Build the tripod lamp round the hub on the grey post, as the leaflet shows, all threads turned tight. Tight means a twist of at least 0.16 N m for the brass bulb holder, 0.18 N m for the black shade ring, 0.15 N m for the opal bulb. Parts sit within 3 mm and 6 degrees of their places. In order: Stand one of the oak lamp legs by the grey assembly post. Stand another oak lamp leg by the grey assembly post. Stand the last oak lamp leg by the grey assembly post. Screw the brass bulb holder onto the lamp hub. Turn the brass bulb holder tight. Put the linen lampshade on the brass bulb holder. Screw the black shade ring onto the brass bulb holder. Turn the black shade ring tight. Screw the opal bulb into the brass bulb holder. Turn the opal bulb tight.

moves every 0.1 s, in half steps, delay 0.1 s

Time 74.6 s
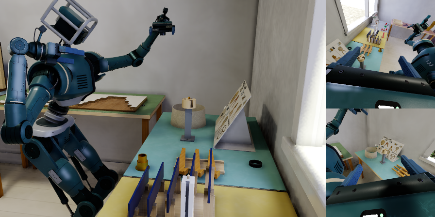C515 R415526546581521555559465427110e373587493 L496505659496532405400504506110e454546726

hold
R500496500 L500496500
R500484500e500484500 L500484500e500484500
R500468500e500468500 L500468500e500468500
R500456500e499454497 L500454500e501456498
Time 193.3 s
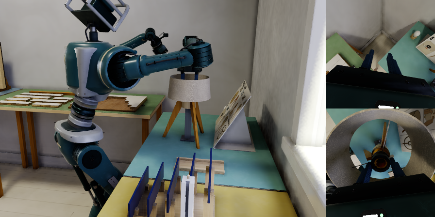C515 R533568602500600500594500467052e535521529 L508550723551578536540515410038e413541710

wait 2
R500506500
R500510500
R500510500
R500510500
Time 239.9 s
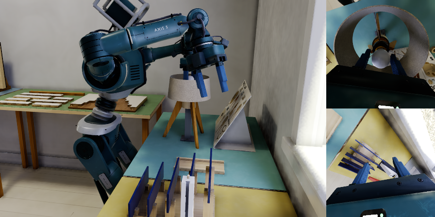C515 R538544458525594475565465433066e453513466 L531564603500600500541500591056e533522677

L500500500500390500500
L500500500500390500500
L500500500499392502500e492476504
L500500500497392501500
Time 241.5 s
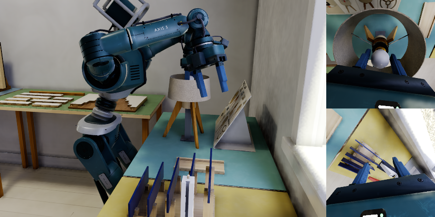C515 R538544458525594475565465433066e453512466 L531564603500600501468500405056e527505678

L500500500499392502500
L498500499499392502500
L500500500500390500500
L500500500500390500500e482468496
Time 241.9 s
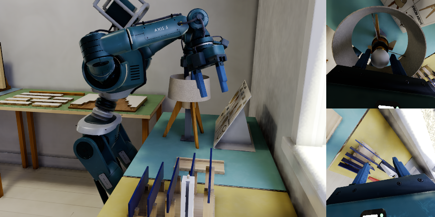C515 R538544458525594475565465433066e453513466 L531564603500600500548500413056e524500677

L500500500498392499500
L500498500497416501500
L500498500499460502500
hold
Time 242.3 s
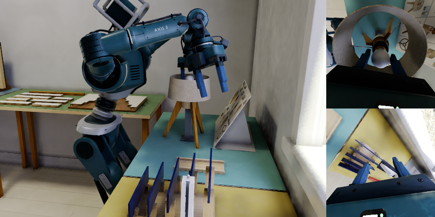C515 R538544458525594475565465433066e453513466 L531564603500600500595500470056e521494676

hold
L500500500500500500482
hold
hold
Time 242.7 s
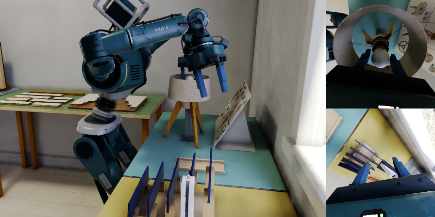C515 R538544458525594475565465433066e453513466 L531564603499600500597500475047e521494676

hold
L500500500500508500500
L500502500501546498493
L500502500501588498504
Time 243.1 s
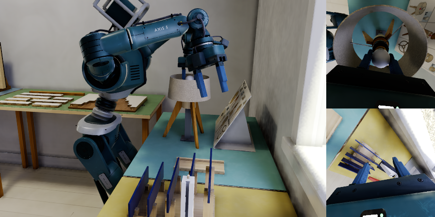C515 R538544458525594475565465433066e453513466 L531564603499600500596500472044e521494676

L500502500500606500500
L503502499500610500500e513524505
L503502499501610498500
L501502498501610498500
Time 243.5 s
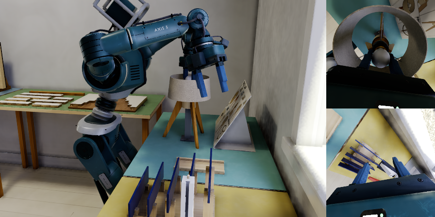C515 R538544458525594475565465433066e453513466 L531564603499600500543501410044e525500677

L501502498500610500500
L502502501500608500500
L500502500498608499500
L501502498501610498500e509518499
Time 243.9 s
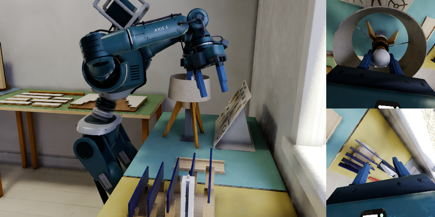C515 R538544458525594475565465433066e453513466 L531564603499600501472500404044e527505678

L501502498501610498500
L503502499501610498500
L502502501501610498500
L502502501501608498500
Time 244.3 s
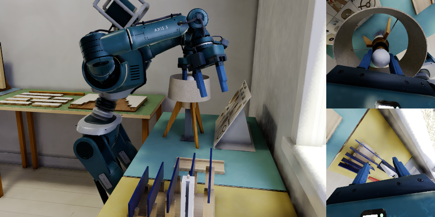C515 R537544458525594475565465433066e453513466 L531564603500600500410500456044e529510678

L502502501501610498500e505514498
L503502499501610498500
L503502499501610496500
L503502499501610496500
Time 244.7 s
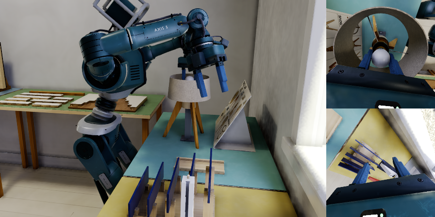C515 R537544458525594475565465433066e453513466 L531564603499600500407499537044e531515678

L501502498499608497500
L501502498499608497500e504516501
L501502498499610497500
L499502497498610499500
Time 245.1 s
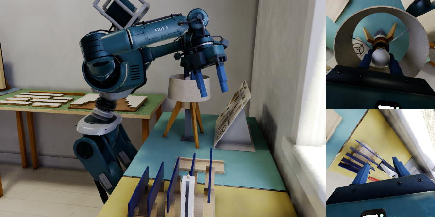C515 R538544458525594475565465433066e453513466 L531565603500600501465499594044e532519678

L499502497500610500500
L499502497500610500500e504516500
L499502497500610500500
L498502499500610500500
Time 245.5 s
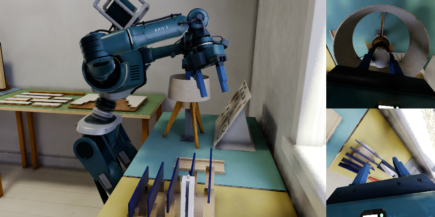C515 R538544458525594475565465433066e453513466 L531565603500600500546500589044e533523677

L500502500500610500500
L500502500500602500500e503514499
L500502500500564500500
hold
